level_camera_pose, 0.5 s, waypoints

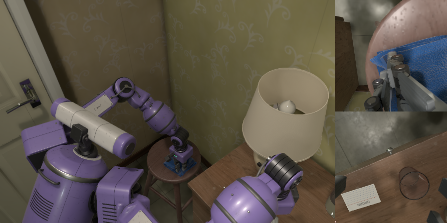R 211 943 426, -5 100 0, -2 0 100, 128. L -27 1460 943, 2 100 -1, -73 2 68, 5. Camera 1947, -5 74 67, 100 7 0
R553736356495600500498500600128 L493865486502600499427502568005

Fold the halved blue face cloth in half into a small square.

R553736356495600500497500600128 L493864486500600500427501568005
